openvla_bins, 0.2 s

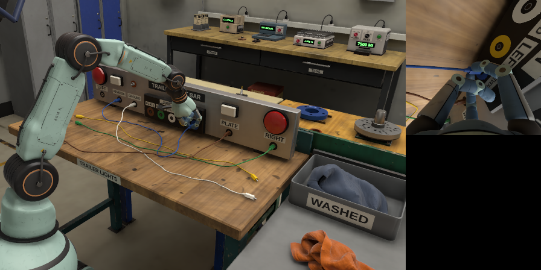R -49 -37 1437, 24 66 72, 55 -70 45, 18, tips 0 28 99, 11 -2 141, -12 0 141. Base. Camera 1485, 4 -91 -42

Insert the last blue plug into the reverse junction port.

128 128 128 128 128 128 49 128 128 129 136 129 130 119 129 130 128 128 128
